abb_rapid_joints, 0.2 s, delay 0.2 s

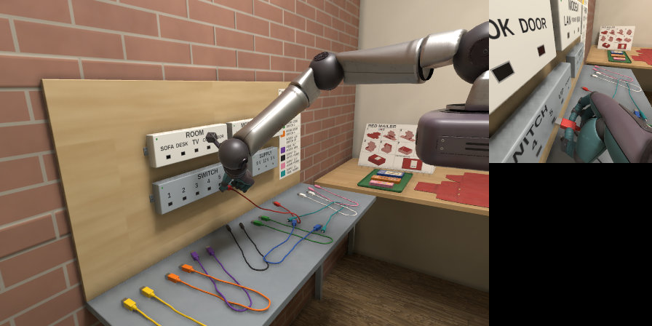R joints 10 91 55 77 54 -87 3, 667 83 980, 61 -3 -80, -2 -100 2, 4, tips 18 33 107, 19 58 109, 6 46 62, -10 43 56, -22 42 51. Torso joints 917. Base. Camera 79 723 1278, 61 -76 -24, -79 -62 -4
MoveAbsJ [10.3,90.6,55.5,77.0,54.0,-87.2,3.2], vmax, fine, tool0;
g_MoveTo 3.9;
Set_thumb [18.0,33.0,106.6];
Set_index [18.9,58.4,108.7];
Set_middle [6.5,45.5,62.1];
Set_ring [-9.8,42.9,55.6];
Set_little [-21.8,42.3,50.6];
Set_torso [916.7];
Set_base [0.0,0.0,0.0];

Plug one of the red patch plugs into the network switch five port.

MoveAbsJ [11.2,90.5,56.2,76.3,54.9,-85.1,1.5], vmax, fine, tool0;
g_MoveTo 0.0;
Set_thumb [19.5,46.1,99.7];
Set_index [21.1,44.5,99.8];
Set_middle [6.5,45.5,61.6];
Set_ring [-9.9,42.8,55.5];
Set_little [-21.4,42.0,50.4];
